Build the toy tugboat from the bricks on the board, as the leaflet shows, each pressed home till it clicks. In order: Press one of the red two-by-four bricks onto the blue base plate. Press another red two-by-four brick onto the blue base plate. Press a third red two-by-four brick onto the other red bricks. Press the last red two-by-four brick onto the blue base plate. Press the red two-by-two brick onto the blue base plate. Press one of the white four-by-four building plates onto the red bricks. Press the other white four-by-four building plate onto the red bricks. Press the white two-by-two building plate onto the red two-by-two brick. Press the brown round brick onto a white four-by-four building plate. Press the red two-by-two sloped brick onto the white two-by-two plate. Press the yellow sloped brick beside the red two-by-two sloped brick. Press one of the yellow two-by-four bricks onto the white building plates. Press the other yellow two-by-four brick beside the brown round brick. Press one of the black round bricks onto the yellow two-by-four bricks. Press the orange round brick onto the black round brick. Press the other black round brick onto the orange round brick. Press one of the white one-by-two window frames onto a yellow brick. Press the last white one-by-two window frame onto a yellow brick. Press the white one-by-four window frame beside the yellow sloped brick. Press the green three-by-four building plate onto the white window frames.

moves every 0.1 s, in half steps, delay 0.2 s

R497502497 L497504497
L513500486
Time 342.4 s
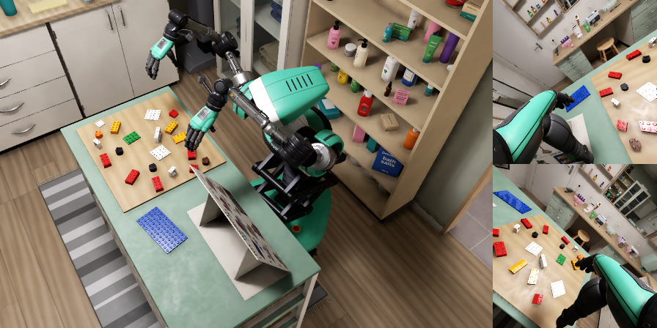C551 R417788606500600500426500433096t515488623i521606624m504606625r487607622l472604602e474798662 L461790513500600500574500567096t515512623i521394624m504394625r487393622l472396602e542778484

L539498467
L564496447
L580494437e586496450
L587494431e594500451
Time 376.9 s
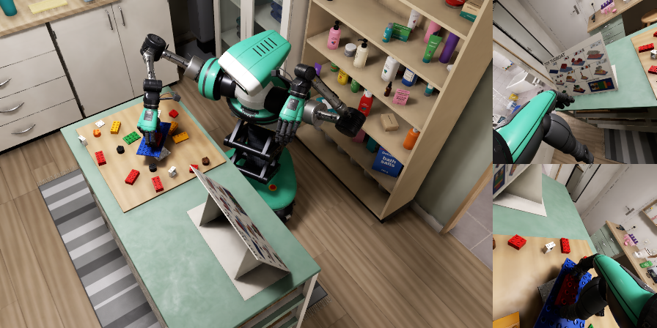C551 R413828545500600503476503403058t515503625i524575626m506576625r490542556l478542550e393794650 L538784518500600500542500591096t515512623i521394624m504394625r487393622l472396602e601797545

R606508487502556499500e577418417
R580514490501542498500e557450422
R550516493499526498500e539472439
R521512494499514498500e527484462
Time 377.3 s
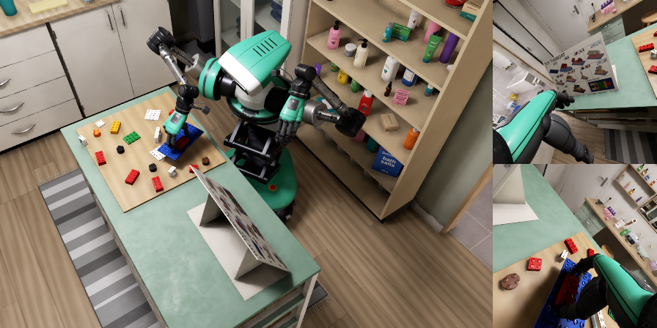C551 R437829543501600504439503421058t515503625i524575626m506576625r490542556l478542550e405777638 L539784518500600499542500591096t515512623i521394624m504394625r487393622l472396602e601797544

R503506497
hold
hold
hold
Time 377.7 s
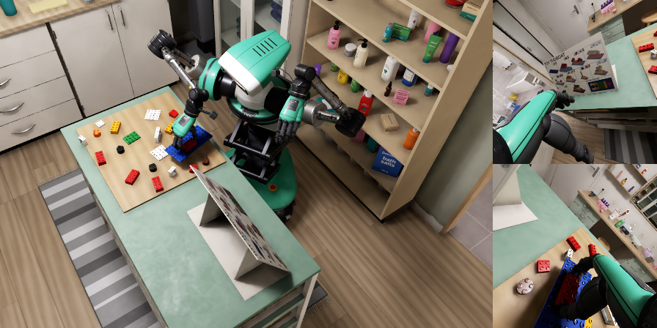C551 R442831542502600504432504427058t515503625i524575626m506576625r490542556l478542550e408776631 L538784518500600500542500591096t515512623i521394624m504394625r487393622l472396602e601797544

hold
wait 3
R496500501
hold
hold
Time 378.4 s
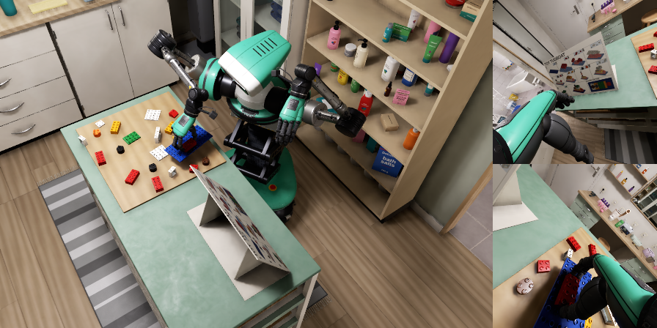C551 R442831542502600504432504427058t515503625i524575626m506576625r490542556l478542550e408776631 L539784518500600500542500591096t515512623i521394624m504394625r487393622l472396602e601797544

hold
R500512492501500502500
R503520487499500502500e521488469
R501524489e512496470
R498526494e510500475
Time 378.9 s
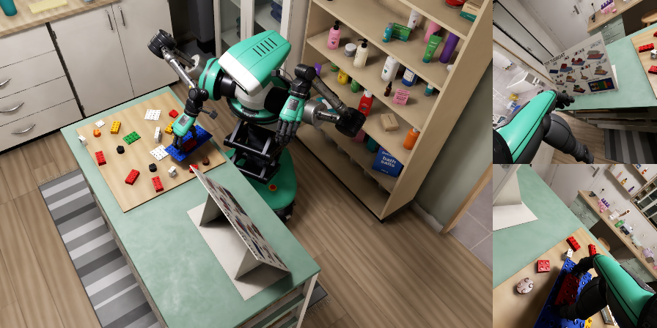C551 R442831542501600504432503427058t515503625i524575626m506576625r490542556l478542550e408775630 L538784518500600499542500591096t515512623i521394624m504394625r487393622l472396602e601797545

R498526499e508500477
R496526499e508500477
R496526499e508498477
R498526499e508500477
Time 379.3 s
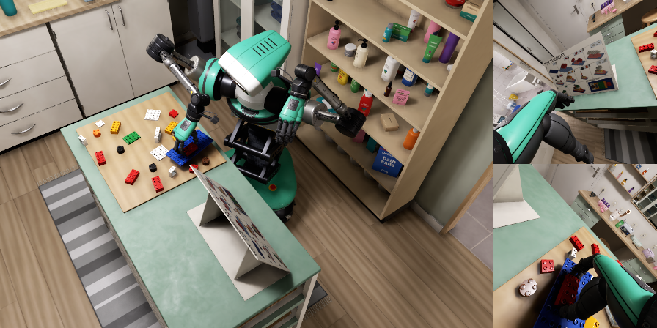C551 R443836540500600503432503427058t515503625i524575626m506576625r490542556l478542550e406778627 L539784518500600500542500591096t515512623i521394624m504394625r487393622l472396602e601798544

R498526499e510500476
R496528499500500500500e508500477
R495522497e508500477
R496518499e510498476
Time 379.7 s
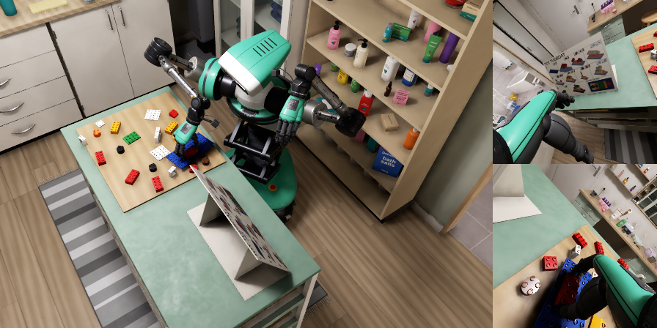C551 R443841540501600503432503427058t515503625i524575626m506576625r490542556l478542550e403782625 L539784518500600500542500591096t515512623i521394624m504394625r487393622l472396602e601798544

R498514499e513492480
R498508499
hold
hold
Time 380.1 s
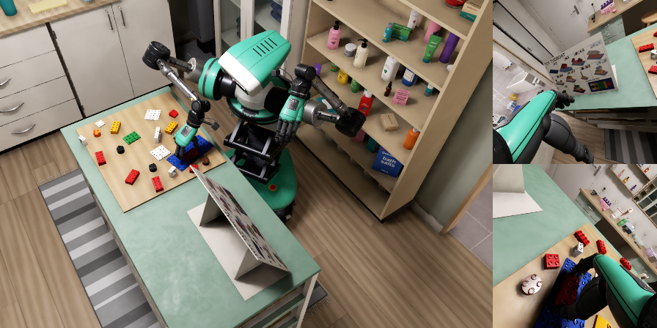C551 R443844540500600503432502427058t514503625i524575626m506576625r490542556l478542550e402785623 L539784518500600499542500591096t515512623i521394624m504394625r487393622l472396602e601797545

hold
R498504499t500517500i499490498m500494498
R498500499t500501500i500499500m500499500
Rt500499500i500501500m500501500
Rt500499500i500502500m500502500
R496498499t500499500i500502500m500502500
R496492499t500498500i500503500m500503500
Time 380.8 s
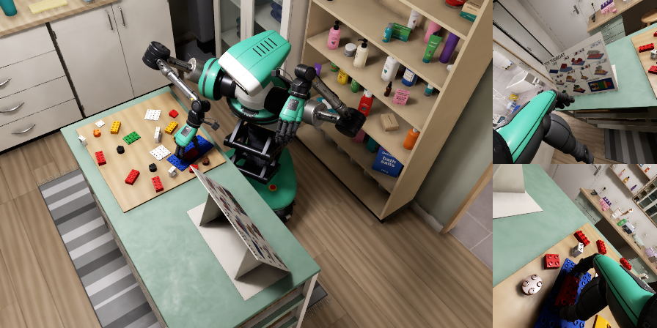C551 R443844540500600503432502427061t514500625i524576626m506577625r490542556l478542550e402785623 L539784518500600500542500591096t515512623i521394624m504394625r487393622l472396602e601797545

R493472496t500492499i500512499m500512500r500500503l500499503
R483454492500498500500t501490499i500519500m500518501r500499504
R454454477500492500500t501493499m500515500r500498508l501498506
R425466462500484500500t501498500i500509500l501499503
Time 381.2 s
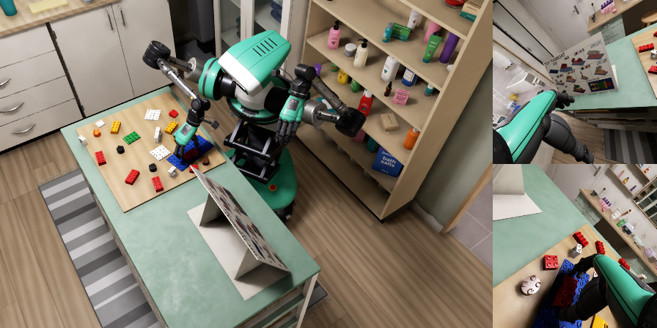C551 R443841540500600503432502427069t514497625i524581626m506582625r490542557l478542551e402784624 L539784518500600500542500591096t515512623i521394624m504394625r487393622l472396602e601797545

R405484449499478498500t500502501l501498503
R398498445498478499500t500503501m500501500r500500502l501499503e484524496
R397504443498478499500t500504501r500500502
R397504443498478501500t500505500l500500502
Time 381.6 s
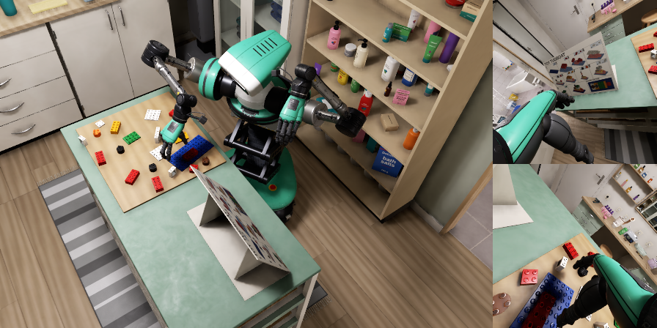C551 R429833533500600503440502420091t515491624i524597626m507597625r490540564l479540556e399787627 L539784518500600499542500591096t515512623i521394624m504394625r487393622l472396602e601797545

R398502445498478501500
R400502445496478499500l500500501
R404506445496478499500
R414510451498480501500
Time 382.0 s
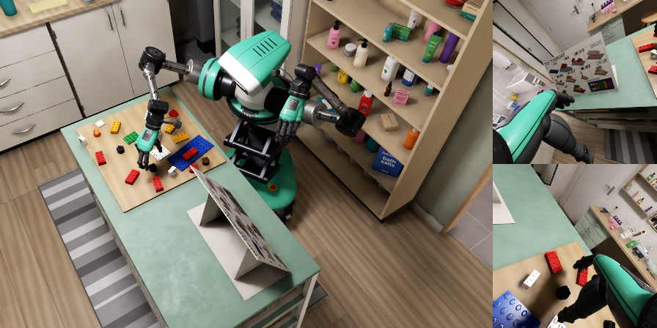C551 R409833523500600502452502412086t515496625i524597626m507597625r490540566l479539559e395794625 L539784518500600499542500591096t515512623i521394624m504394625r487393622l472396602e601797544

R441522466498486501500
R470532481
R487524491498498501500
hold
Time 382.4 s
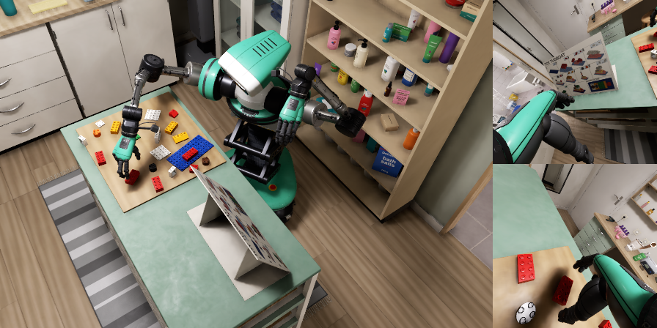C551 R389835513500600501466501406086t515497624i524597626m507597625r490540566l479539560e394799619 L538784518500600499542500591096t515512623i521394624m504394625r487393622l472396602e601797544

hold
hold
hold
hold
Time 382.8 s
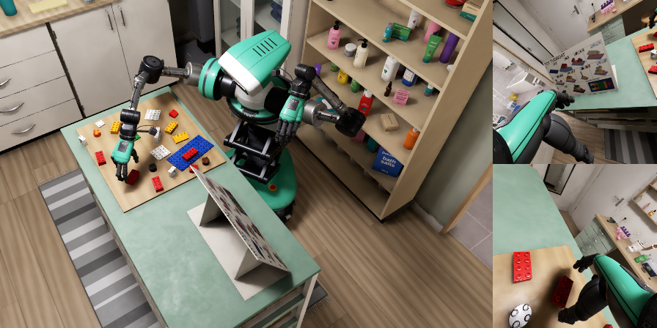C551 R388837512500600500467500405086t515497624i524597626m507597625r490540566l479539560e394800619 L539784518500600499542500591096t515512623i521394624m504394625r487393622l472396602e601797545

hold
R499504496
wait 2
R497504497
hold
R497506497t500503500i500498500m500497500
R497522497t500506500i500496500m500495500
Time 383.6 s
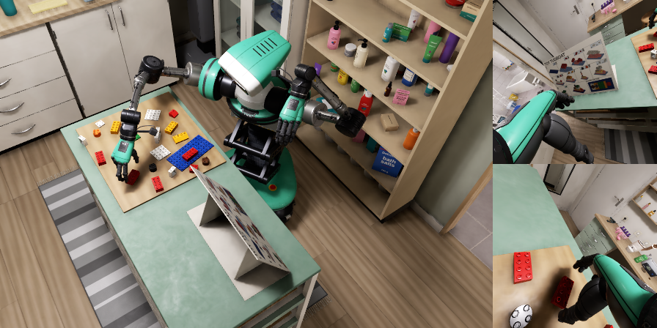C551 R388837512500600500467500406086t515497624i524597626m507597625r490540566l479539560e394800619 L539784518500600500542500591096t515512623i521394624m504394625r487393622l472396602e601797544

R495538497t500505500i500496500m500495500
R495542497t500501500i500499500m500499500
R495536497t500507500i500497500m500496500r500500499l500500499
R496522499t500501500i500498500m500499500r500501500l500501500
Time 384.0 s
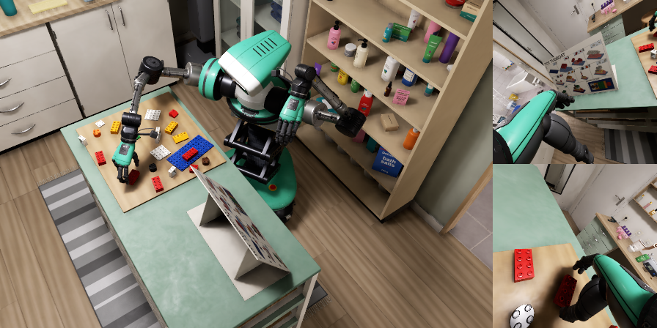C551 R388842512500600500467500406076t515502624i524593626m506593625r490540566l479539560e393801619 L539784518500600500542500591096t515512623i521394624m504394625r487393622l472396602e601797544

R498510499
Rt500497500l500500501
hold
Rt500503500i500498500m500497500r500499500
Rt500505500i500496500m500495500
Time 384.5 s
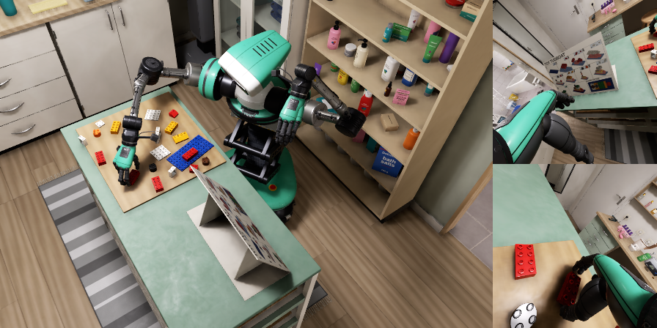C551 R388846512500600500467500406074t515503624i524592626m506591625r490541566l478539560e393802619 L539784518500600500542500591096t515512623i521394624m504394625r487393622l472396602e601797545

Rt500505500i500496500m500495500
Rt500505500i500496500m500495500
Rt500504500i500496500m500495500
Rt500504500i500495500m500495500
Rt500499500i500496500m500501500
Rt500501500i500501500m500499500
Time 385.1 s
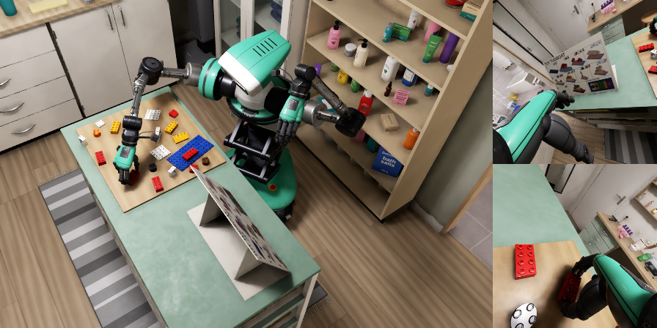C551 R388846512500600500467500406062t515509624i524586626m506585625r490540566l478539560e393802619 L539784518500600500542500591096t515512623i521394624m504394625r487393622l472396602e601797544

Rt500514499i500495500m500494499r500501498l501500498
Rt501527496i499489499m500487497r500500497l501500497
Rt502535493i499483498m499483496r500500497
Rr500500497l501500497
Rt503534493i499482498m499481496r500500497
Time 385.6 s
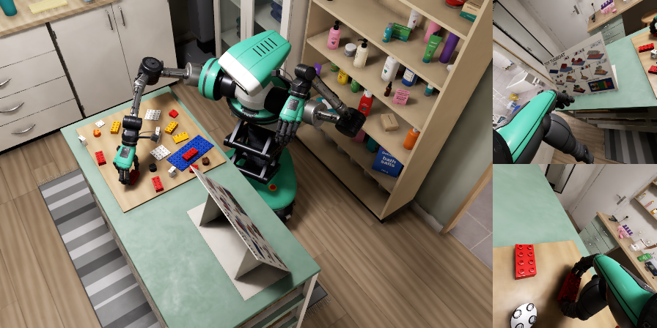C551 R388846512500600500467500406058t515510624i524584626m507584625r490540565l479539558e393802619 L539784518500600500542500591096t515512623i521394624m504394625r487393622l472396602e601797544

Rr500500497l501500498
Rr500500497l500500498
Rt503533493i499484498m500483497l500500498
Rt502527496i499487499m500487498r500501497l500500498
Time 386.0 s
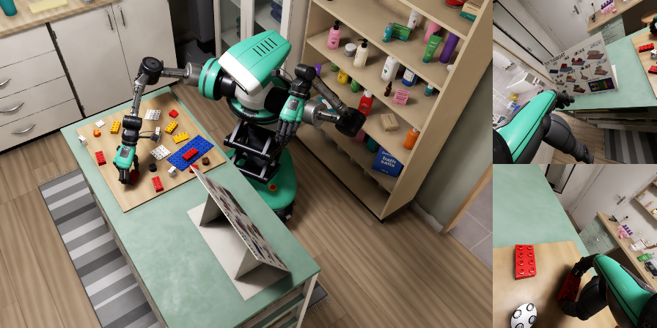C551 R388845512500600500467500406056t515511624i524583625m506582625r490540561l479539555e393802619 L539784518500600499542500591096t515512623i521394624m504394625r487393622l472396602e601797544

R498510499t503519497i499489499m500489498r500501498l500501499
R498496499t504520497
R497476497t504521496i499487498m500487497r499502500e506486500
R495454497t503527494i499485498m500485497l500501499e510480497
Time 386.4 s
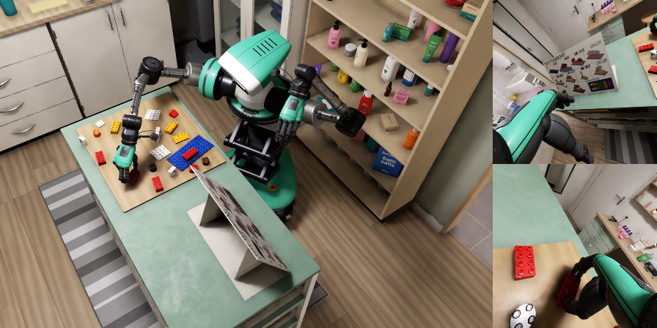C551 R388844512500600500467500405051t514516624i524581626m506581625r490540558l479539553e393802619 L539784518500600499542500591096t515512623i521394624m504394625r487393622l472396602e601797544

R496446499t501527494i499485498m500485497r499501499e514472496
R498454499t500528493r500501499e515470494
R497468497t500530492e514474496
R497488497t502532491i499485497m499485496e512478497
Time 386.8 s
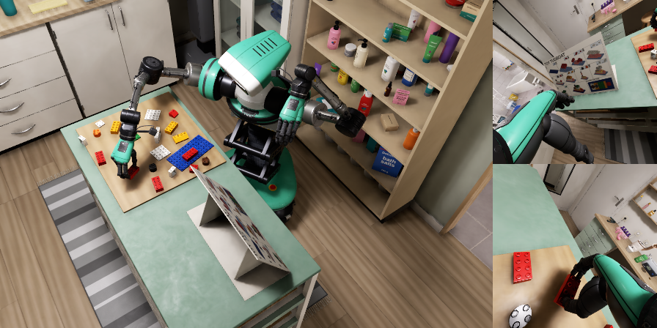C551 R388836512500600500467500406045t516517624i523577625m507577625r490542558l478541552e394801618 L539784518500600500542500591096t515512623i521394624m504394625r487393622l472396602e601797544

hold
Rt502534490i499484496m499484495r500500499l500501499
hold
B500500501
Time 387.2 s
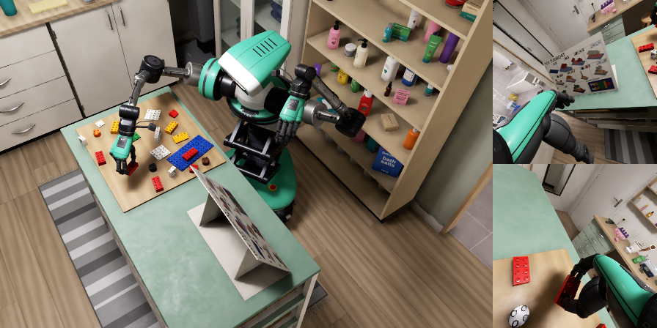C551 R388831512500600500467500406044t516517625i523576625m506576625r490543557l478541552e395799618 L539784518500600500542500591096t515512623i521394624m504394625r487393622l472396602e601798544

B497497508
B491492521
B484487536
B479482548
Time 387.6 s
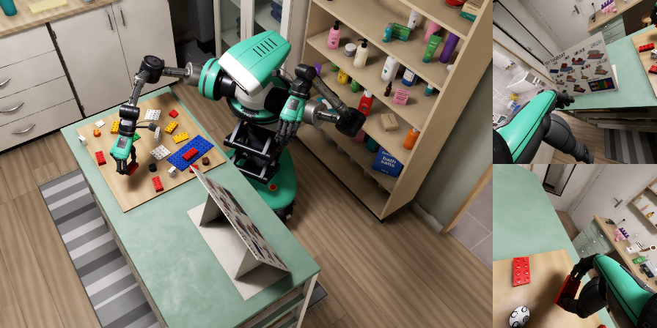C551 R389831511500600500468500405044t516516625i524576625m506575625r490543556l478542551e395799617 L540784519500600500541500591096t515512623i521394624m504394625r487393622l472396602e601797546

B475477559
B472474567
B470472571
B470471572
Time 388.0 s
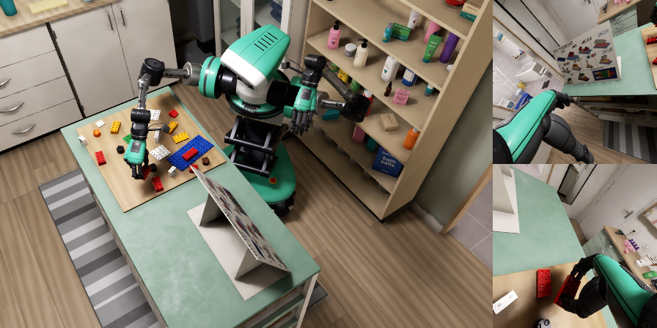C551 R406831505500600500482500402044t516516625i524576625m506575625r490543556l478542551e396799611 L554784534500600500528500596096t515512623i521394624m504394625r487393622l472396602e611797569

B471472570
B473475564
B476479556
B481483544
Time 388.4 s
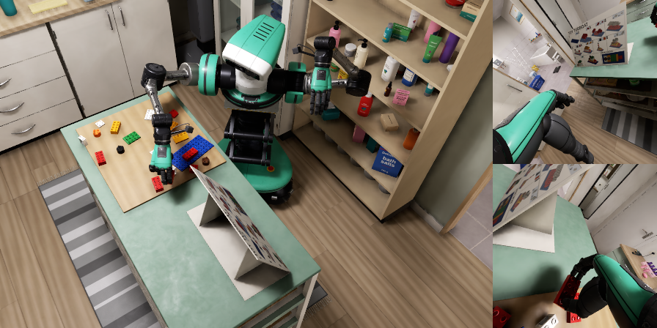C551 R432831501500600500503500400044t516516625i524576625m506575625r490543556l478542551e400799602 L570784560500600499507500600096t515512623i521394624m504394625r487393622l472396602e619797606

R498504494 B487488530
B493494515
hold
hold
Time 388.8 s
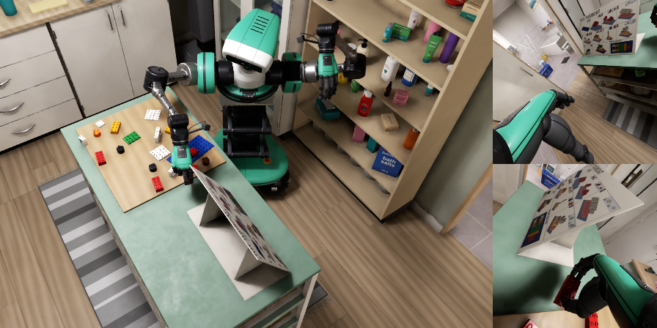C551 R448831501500600500516500401044t516516625i524576625m506575625r490543556l478542551e404799597 L577784579500600499493501600096t515512623i521394624m504394625r487393622l472396602e619798631

hold
hold
R488502526500516500500 L496502499
R480504557500534500500
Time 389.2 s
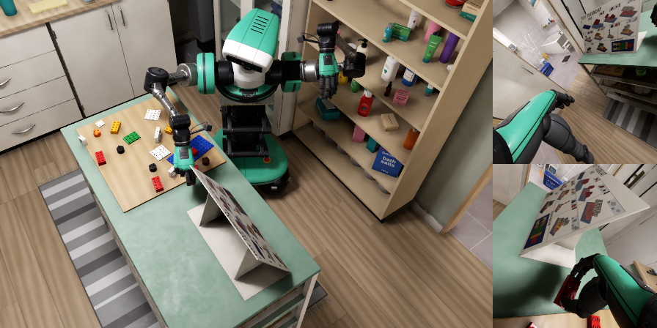C551 R449831501499600500517500401044t516516625i524576625m506575625r490543556l478542551e404799597 L578784579500600500492500600096t515512623i521394624m504394625r487393622l472396602e619798632

R474502586500548500500
R468502604502558499500
R467502613502564499500e466482559
R467502613502566499500e476486548
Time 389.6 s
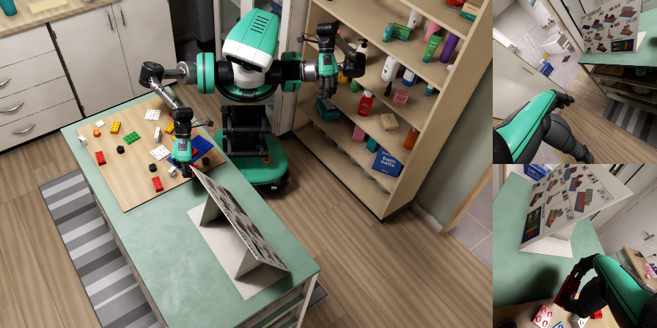C551 R446831512500600499495499400044t516516625i524576625m506575624r490543556l478542551e397796605 L578784579500600500493500600096t515512623i521394624m504394625r487393622l472396602e619798632

R468504608502564499500e484484542
R469508600502558501500e492484531
R477522568502540501500
R486532533504520501500 L497500497
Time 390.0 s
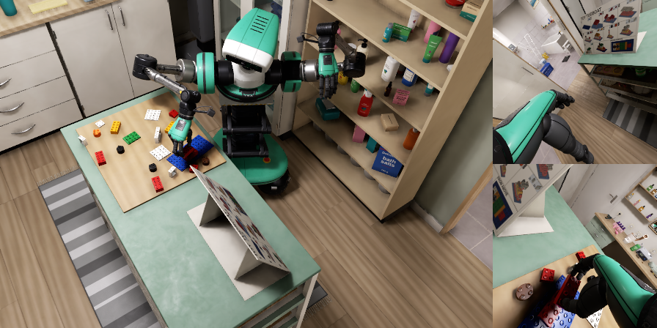C551 R440831537501600498450499413044t516516625i524576625m506575624r490543556l478542551e388797617 L578784579500600500493500600096t515512623i521394624m504394625r487393622l472396602e619798632

R492526510504508501500
hold
hold
hold
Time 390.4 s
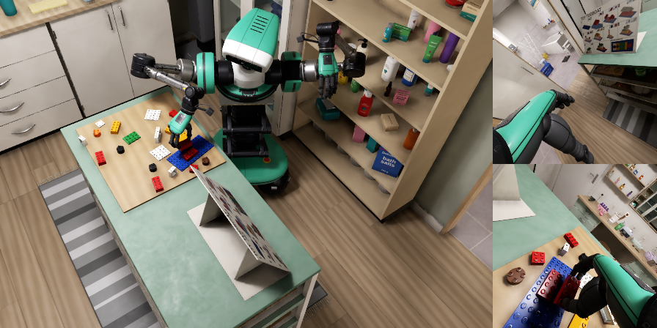C551 R438835547500600499434499424044t516516625i524576625m506575624r490543556l478542551e386799621 L578784579500600500493500600096t515512623i521394624m504394625r487393622l472396602e619798632

R497504497502500499500
hold
hold
hold
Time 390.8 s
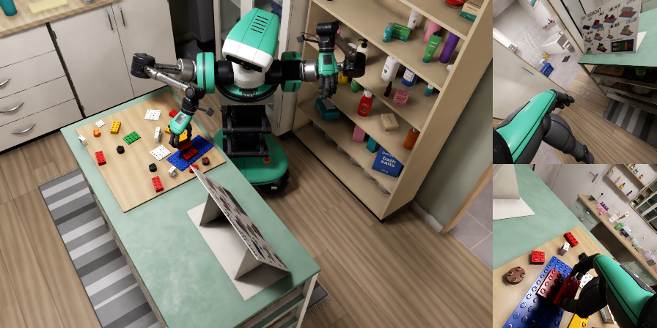C551 R437835548500600500434500425044t516516625i524576625m506575624r490543556l478542551e386798620 L578784579500600500493500600096t515512623i521394624m504394625r487393622l472396602e619798632

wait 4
R495506489508496490500
R493510483516492481500
R494520485515492486500
R497528488508496492500
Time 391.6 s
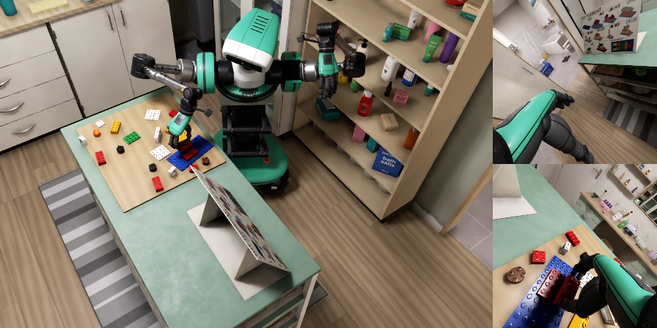C551 R437836547505600504436506424044t516516625i524576625m506575624r490543556l478542551e386799620 L578784579500600500493500600096t515512623i521394624m504394625r487393622l472396602e619798632

R500530492
R500524494
R501518496
R499516496
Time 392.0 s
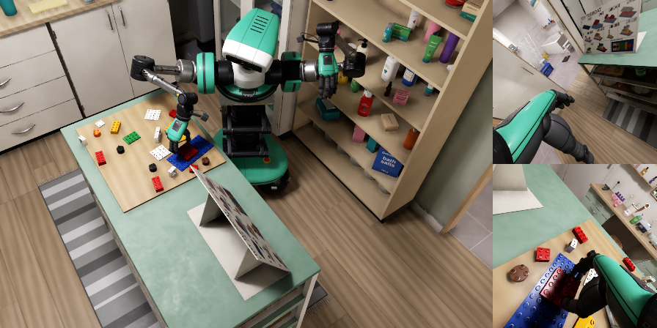C551 R437840545510599509438514422044t516516625i524576625m506575624r490543556l478542551e385801620 L578784579500600500493500600096t515512623i521394624m504394625r487393622l472396602e619798632

hold
hold
hold
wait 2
R497506497
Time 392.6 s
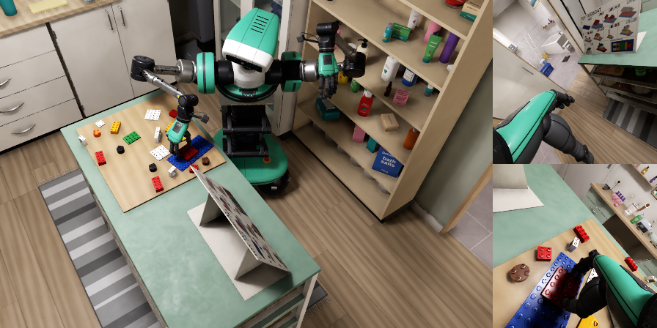C551 R437842545510599509438514422044t516516625i523575625m506575624r490543556l478542551e385801619 L578784579500600500493500600096t515512623i521394624m504394625r487393622l472396602e619798632

R495506497500502500500
R497506497
R500506494
R501508496
R500510500
R498518501
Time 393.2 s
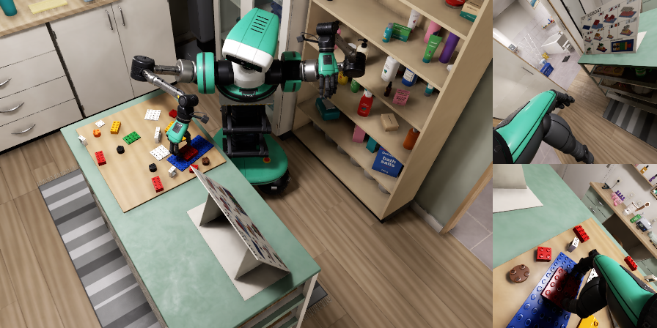C551 R437842545510599509438514423044t515516625i524575625m506575624r490543556l478542551e385801619 L578784580500600500493500600096t515512623i521394624m504394625r487393622l472396602e619798632

R498528499
R497534497
R498540499
R498542499
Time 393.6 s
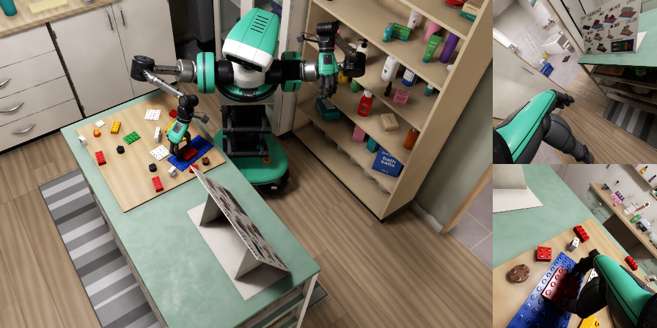C551 R437843545511599508438513423044t515516625i524575625m506575624r490543556l478542551e385802619 L578784580500600500493501600096t515512623i521394624m504394625r487393622l472396602e619798632

hold
hold
hold
hold
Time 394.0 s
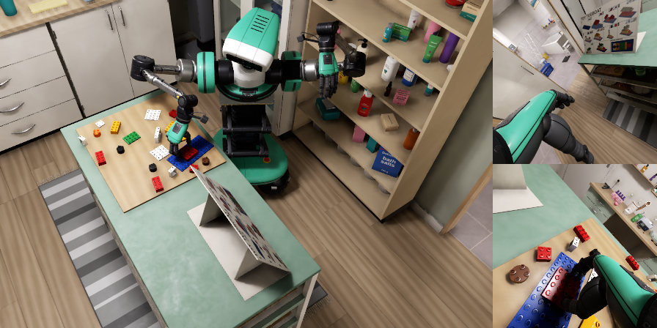C551 R437843545512599508438514423044t515515624i523575624m506574624r490543556l478542551e385802620 L578784580500600500493500600096t515512623i521394624m504394625r487393622l472396602e619798632

R499520498t501519497i499493499m500493499
R499504498t500501500i500499500m500499500
R500502500t500499500i500501500m500501500
R500502500t500498500i500502500m500502500
R500496500t500498500i500503500m500502500
